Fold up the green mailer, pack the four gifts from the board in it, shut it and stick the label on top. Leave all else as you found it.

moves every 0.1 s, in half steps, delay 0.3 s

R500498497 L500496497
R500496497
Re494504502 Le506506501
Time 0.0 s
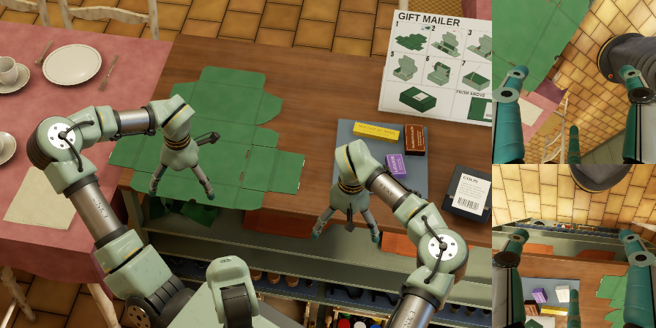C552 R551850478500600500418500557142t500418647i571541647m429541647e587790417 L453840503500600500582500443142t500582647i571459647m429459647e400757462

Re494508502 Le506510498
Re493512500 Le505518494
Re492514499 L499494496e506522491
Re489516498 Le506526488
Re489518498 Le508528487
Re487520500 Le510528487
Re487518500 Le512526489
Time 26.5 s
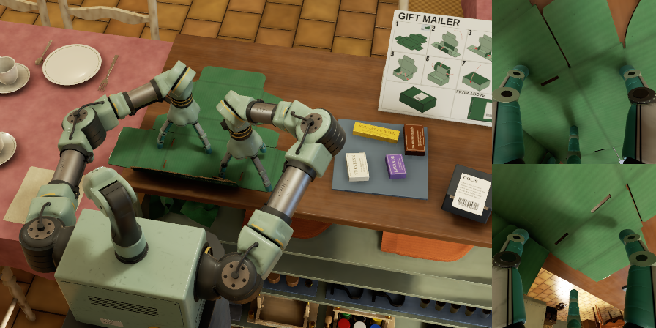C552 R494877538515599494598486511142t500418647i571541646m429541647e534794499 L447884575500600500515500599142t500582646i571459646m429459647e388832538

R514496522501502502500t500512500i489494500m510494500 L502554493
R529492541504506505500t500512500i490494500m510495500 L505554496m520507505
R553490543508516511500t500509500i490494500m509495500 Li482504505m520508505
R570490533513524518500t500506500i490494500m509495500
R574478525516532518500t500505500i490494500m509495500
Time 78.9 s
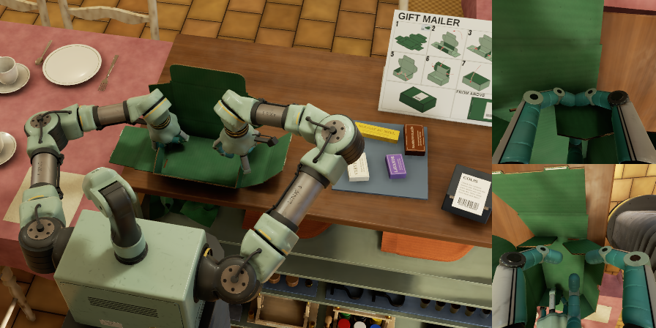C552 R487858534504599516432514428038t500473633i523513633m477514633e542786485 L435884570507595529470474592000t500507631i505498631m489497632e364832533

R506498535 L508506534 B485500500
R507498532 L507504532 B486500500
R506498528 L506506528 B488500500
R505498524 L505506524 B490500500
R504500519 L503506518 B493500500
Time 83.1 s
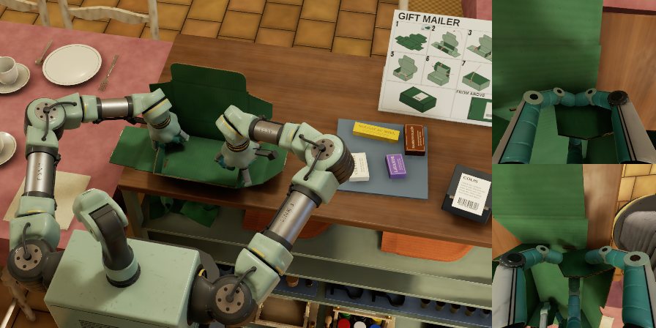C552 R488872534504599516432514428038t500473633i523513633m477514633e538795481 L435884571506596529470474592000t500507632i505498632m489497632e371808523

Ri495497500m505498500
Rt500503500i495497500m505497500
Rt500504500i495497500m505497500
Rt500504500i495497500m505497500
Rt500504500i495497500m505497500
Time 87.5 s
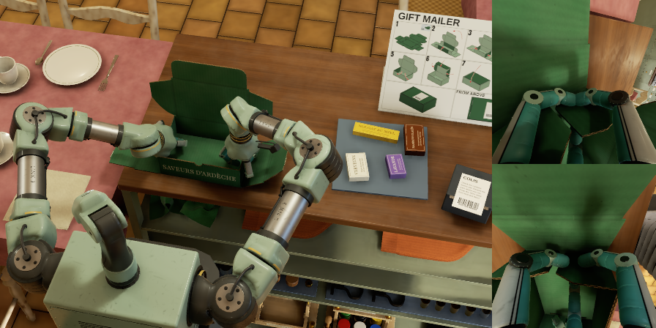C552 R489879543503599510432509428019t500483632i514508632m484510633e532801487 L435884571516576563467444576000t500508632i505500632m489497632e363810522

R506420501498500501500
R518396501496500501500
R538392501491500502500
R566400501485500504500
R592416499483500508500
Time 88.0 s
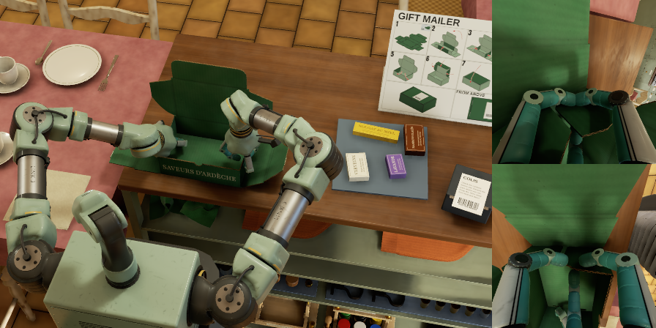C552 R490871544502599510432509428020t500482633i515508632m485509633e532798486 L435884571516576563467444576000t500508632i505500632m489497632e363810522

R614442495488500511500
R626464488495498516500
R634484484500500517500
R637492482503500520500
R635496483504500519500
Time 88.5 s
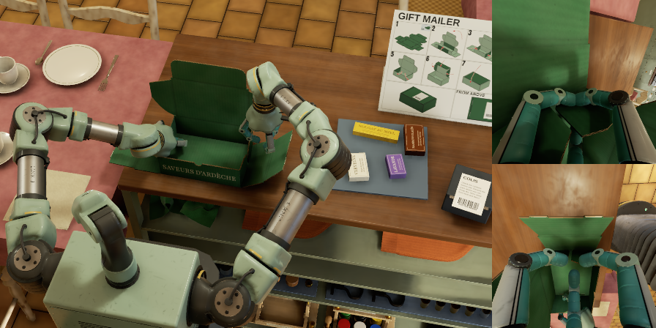C552 R508853543496600502432499427020t500482633i515508632m485509633e538789478 L435884571516576563467444576000t500508632i505500632m489497632e363810522

R619498485503500518500
R578500491503500510500
R536500495
hold
hold
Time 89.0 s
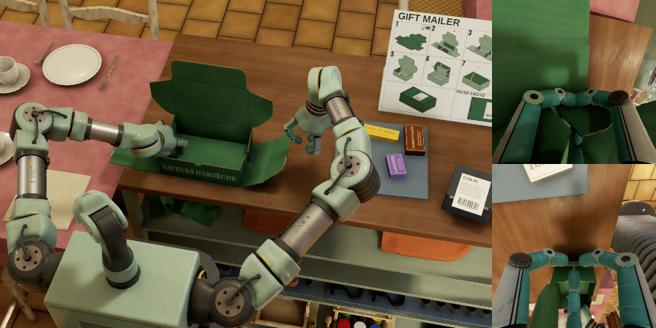C552 R534852540483598504432491427020t500482633i515508632m485509633e551794468 L435884571516576563467444576000t500508632i505500632m489497632e362810522

hold
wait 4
R514528499501500504500t500494500i506504500m494503500
R529556496502500509500t500486501i513508501m487507501
R530578497501500512500t500484506i519511511m481511511
R516578498503500510500t500484510
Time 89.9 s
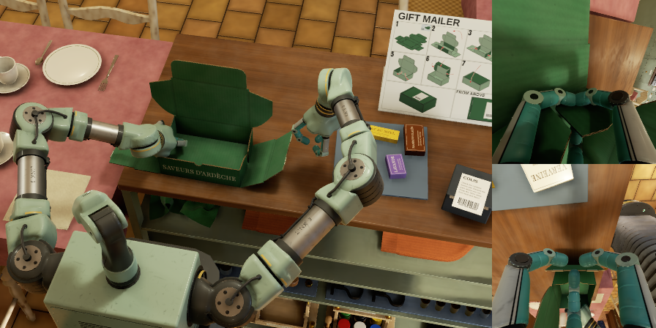C552 R535852540483598504432491427020t500482633i515508632m485509633e552794467 L435884571516576563467444576000t500508632i505500632m489497632e362810522

R491570502503500510500
R471556504502500509500i503502502
R453522511503500508500t500498501
R438490514502500506500
R429464516502500506500t500500499
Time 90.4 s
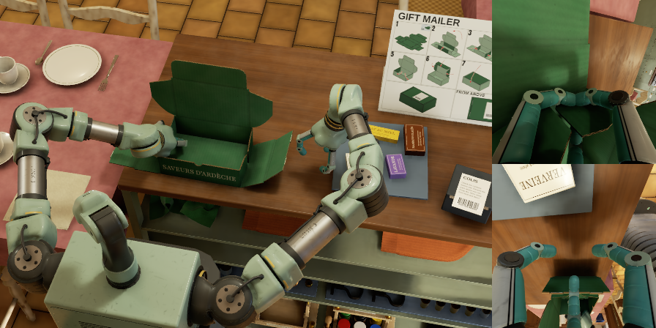C552 R539865539477597505433488427064t500460642i535520643m465520643e556803466 L435884571516576563467444576000t500508632i505500632m489497632e362810522

R425454517502500506500
R422458516502500509500
R420464517503500510500m500500499
R416472518503500510500
R416478518502500509500
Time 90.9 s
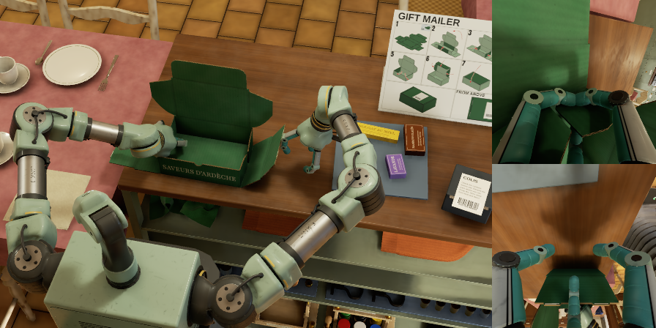C552 R525864542471596507434485426066t500460643i535520643m465521644e553803469 L435884571516576563467444576000t500508632i505500632m489497632e362810522

R414486519502500509500m499500500e468494531
R414492519
R417500523
R422506523
R427520523499500496500
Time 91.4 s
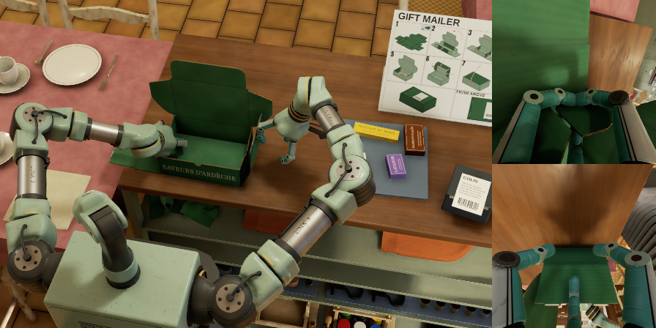C552 R510859546466594508435482426065t500460643i535520643m465520643e549802473 L435884571516576563467444576000t500508632i505500632m489497632e362810522

R434532519498500491500m498501501
R444546515496500485500
R454554509496500485500
R469544506498500487500m494502502
Rt500499500m494502502
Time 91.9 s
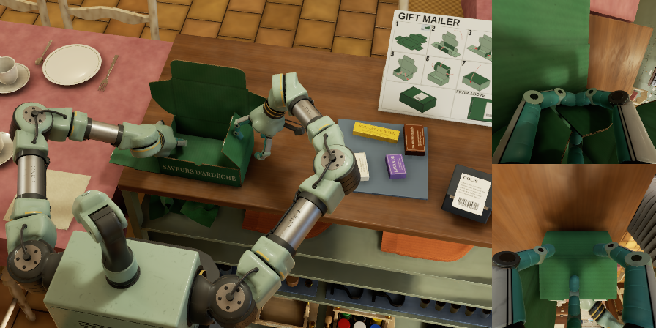C552 R494862551467594508435483426063t500460643i535520643m468519642e539803482 L435884571516576563467444576000t500508632i505500632m489497632e362810522

Rm496502501
R500504500
hold
hold
R500514500497500492500t500505495i496498494m506497494
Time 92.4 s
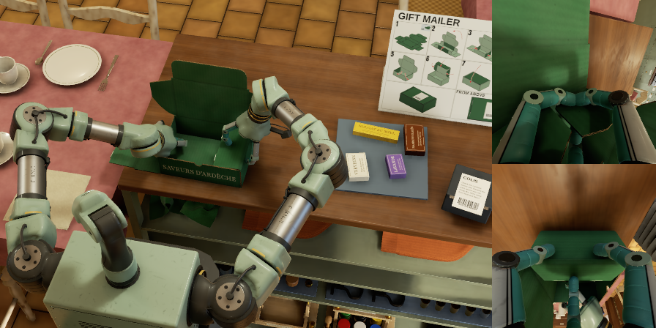C552 R489869552473596507434486426068t500459643i536520643m462521644e536804485 L435884571516576563467444576000t500508632i505500632m489497632e363810522

R500526500498500484500t500505494
R501532504507500480500t500506494i496498494m507496494
R504528509520500480500i495498494m507496494
R505524514528500481500i495497495m503498500
R506522515534502482500t500501499i495497497
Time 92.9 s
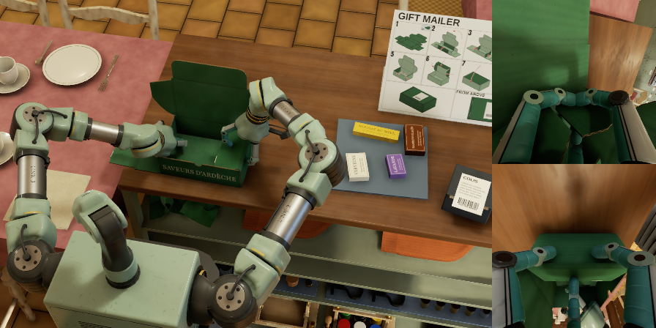C552 R489871552477597506433489427061t500463638i533518638m465520639e534804486 L435884571516576563467444576000t500508632i505500632m489497632e363810522

R508520517536502481500t500501498i495498499m500499503
R508518517536504481500t500502497
R508512517536504481500t500503498i495498500
R508510517534504482500t500503499i495498500
R508508517535504484500t500503500i495498500
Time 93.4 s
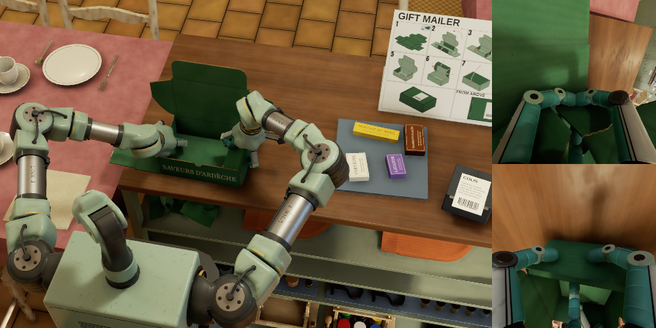C552 R491876555492596528433516428052t500467634i526514633m466520639e537803484 L435884571516576563467444576000t500508632i505500632m489497632e363810522

R508510517535504484500i495498500
R508508517535504484500i495497500
R506508515532504483500t500501500i495497500
R506506511523504488500i495497500
Rt500496501i495497500
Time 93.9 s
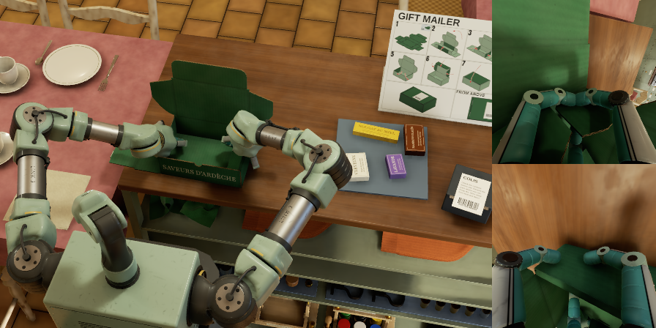C552 R492878559503587549434538436046t500471633i521512633m466520639e537802483 L435884571516576563467444576000t500508632i505500632m489497632e363810522

R504502502505502496500t500499500i496498497m507496498
R504502499t500507496i489494491m518489493
R509504498t500515493i482491485m527484487
R510502497t500514493i482491485m525485486
R509500498t500513495i483492489m518490485
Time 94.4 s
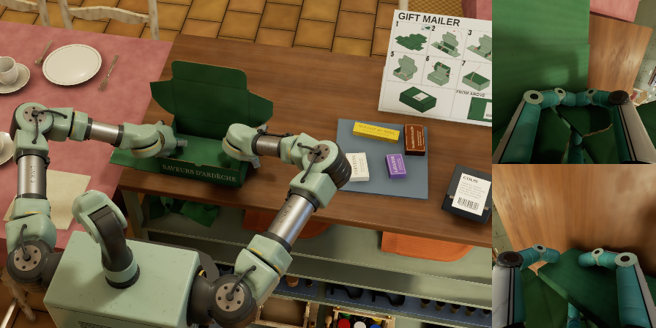C552 R494879561510580559436551443036t500471632i514506631m470517638e537804484 L435884571516576563467444576000t500508632i505500632m489497632e363810522

Rt500510497i484494493m514492486
Rt500508499i486496495m512493488
Rt500505500i490497497m509495492
Rt500500502i495500500m504497496
Rt500496503i500503502m499500499
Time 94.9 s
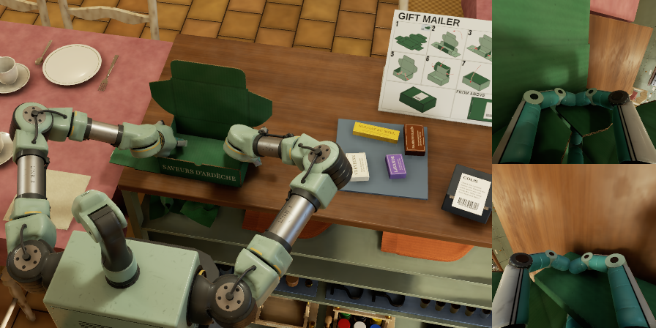C552 R495879561511580559435551443008t500486627i503499627m484509631e538804484 L435884571517576563467444576000t500508632i505500632m489497632e363810522

Rt500495503i501503503m498501500
hold
Rt500504498i494498496m508495495
Rt500511493i487494487m516490488
Rt500513491i484492483m519488484
Rt500508495i487494487m515491488
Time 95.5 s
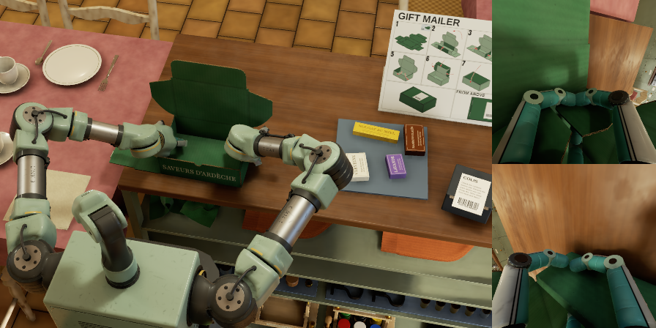C552 R495879561510580559436551443013t500482631i503501630m480512632e538804484 L435884571516576563467444576000t500508632i505500632m489497632e363810522

Rt500506497i488495492m513492492
Rt500502500i493499497m508495496
Rt500498502i498502501m503498500
Rt500496502i500503501m501499500
hold
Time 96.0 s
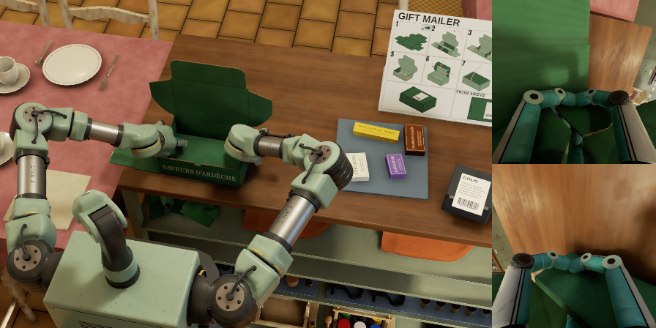C552 R495879560510580559435550443007t500487629i501499629m483510631e538804484 L435884571517576563467444576000t500508632i505500632m489497632e363810522

Rt500501499i496500498m505496497
Rt500509495i488496491m513492491
R500500500t500514491i482492483m520488484
R503500500i482492483m520488484
Rt500508495i485494488m517490489
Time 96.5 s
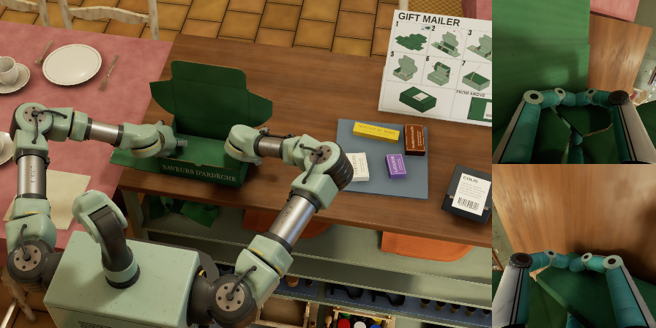C552 R495879561510580559436551443008t500486630i502499630m483510632e538804483 L435884571516576563467444576000t500508632i505500632m489497632e363810522

Rt500504498i490497493m512493493
Rt500499500i495500498m506496497
Rt500496502i499503501m502499499
Rt500497501
hold
Rt500506496i491497493m511493493
R500506500t500512492i484493485m519488486e495500504
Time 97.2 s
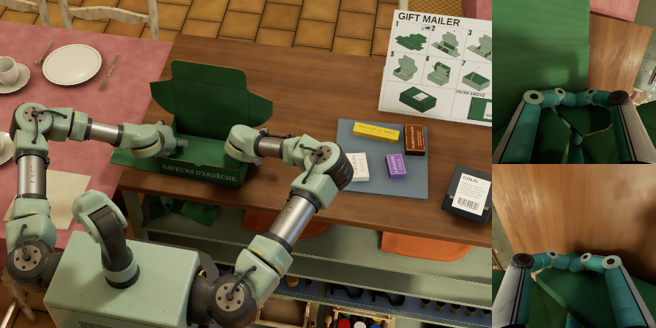C552 R495879560510580559436551443009t500485631i502500631m482511633e538804483 L435884571516576563467444576000t500508632i505500632m489497632e363810522

R500514500t500514490i482491481m521487482
R498524501t500508495i486495487m517490488
R498530501t500503498i490498493m512493493
R498540501t500498501i495501498m507497497
R498550501t500495502i499504501m502499499
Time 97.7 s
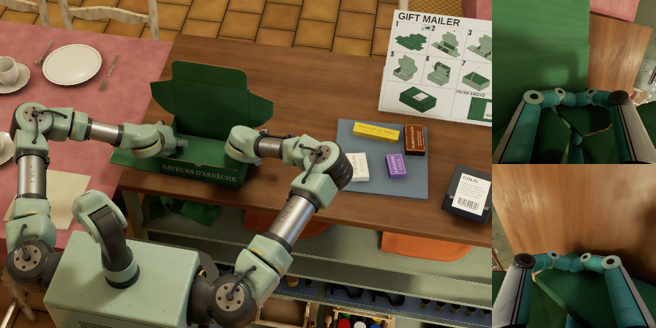C552 R495880560510580560435551443006t500488629i501499630m483509632e538804484 L435883571516576564467444576000t500508632i505500632m489497632e363810522

R498552501i499505501
Rm502500500
R501540502t500502500i495503498m506498498
R504522502t500509495i487499490m514494491
R507506502t500514491i481496483m520490485
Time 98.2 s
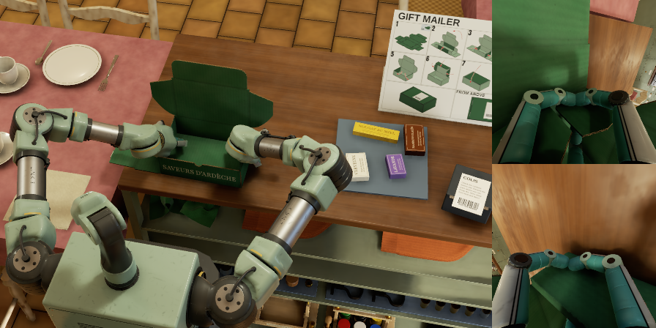C552 R495882560508582557434547441011t500483631i503497630m483508631e538805484 L435883571516575564467444576000t500508632i505500632m489497632e363811522

R507490502t500511493i482497485m517491487
R507484502t500506496i486499490m512494492
R504484502t500501498i491502494m507496495
Rt500496500i496505499m502499498
Rt500495501i498505500m501499499
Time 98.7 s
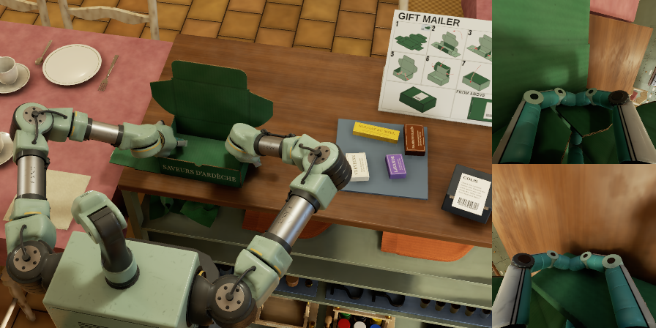C552 R495881560509582556435548441007t500487630i503498630m485509632e537805484 L435884571516576563467444576000t500508632i505500632m489497632e363810522

R503496500t500497501
Rt500505497i491498493m509492493
Rt500512493i483493485m517488486
Rt500514491i480491480m521486482
Rt500509495i483493484m518488485
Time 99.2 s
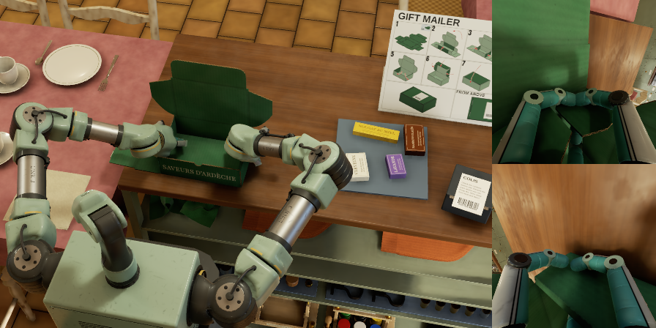C552 R495880561510580559435550443011t500484630i503501631m483512633e538804484 L435884571516576563467444576000t500508632i505500632m489497632e363810522

Rt500505498i487496490m514491490
Rt500501500i492499495m509494494
Rt500496502i497502499m503497498
Rt500495502i499503500m501498498
Rm502497498
Rt500502499i494500496m507494495
Rt500509494i487494488m515490489
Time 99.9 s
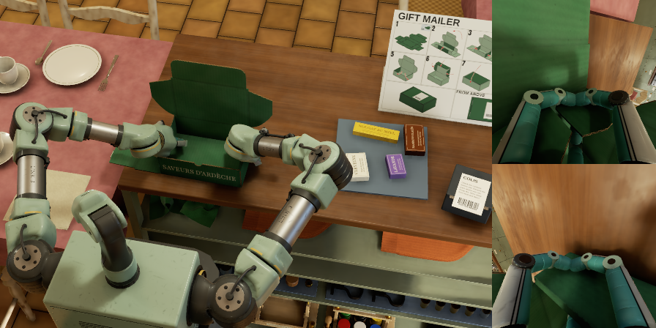C552 R495880561510580559435550443008t500487630i502500631m484511633e538804484 L435884571517576563467444576000t500508632i505500632m489497632e363810522

Rt500515490i481491481m521486482
Rt500511492
Rt500506496i485495487m516490488
Rt500502499i490498493m511493493
Rt500498501i495501498m506496497
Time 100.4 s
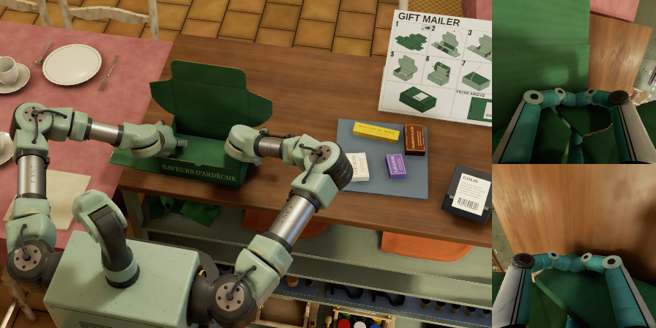C552 R495880561510580559435550443006t500488629i502500630m484510632e538804484 L435884571517576563467444576000t500508632i505500632m489497632e363810522

Rt500495502i499503500m502498498
Rm502498498
hold
Rt500506497i490497493m511492493
Rt500513492i484493485m518488485
R500502500t500514491i481491481m521486482
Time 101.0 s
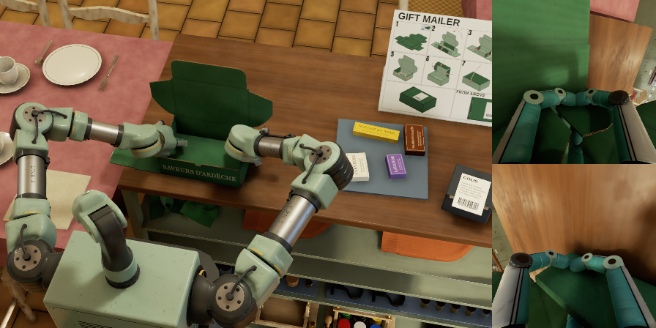C552 R496880561510580559436551443011t500484631i502501631m483512633e538804484 L435884571516576563467444576000t500508632i505500632m489497632e363810522

R500510500t500508495i484493485m518489486
R498520501t500504497i488496491m513492491e495512506
R498528501t500499500i493500496m508495495e493516508
R498538501t500495502i498503501m503498499
R498548501i499504501m502499499
